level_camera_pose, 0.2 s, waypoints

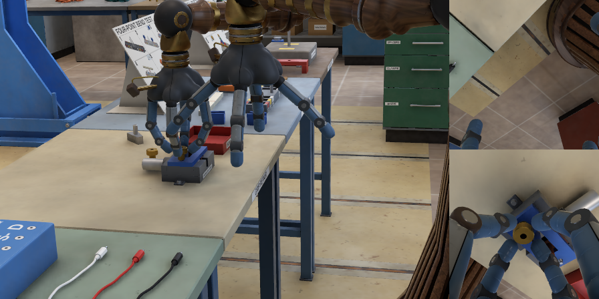R -116 469 1602, 0 100 0, 18 0 98, 33, tips 0 -27 179, 26 0 179, 0 26 179, -26 0 179. L 31 381 1324, 0 100 0, 22 0 98, 195, tips 0 110 179, 146 0 157, 0 -110 179, -146 0 157. Base. Camera 1352, -1 29 96, 100 4 0
R471617651500600500518500598033t500500500i500500500m500500500r500500500 L508595581500600500522500598195t500500500i500500500m500500500r500500500 B500500500

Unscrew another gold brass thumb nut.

R471617650499600500533500595033t500501500
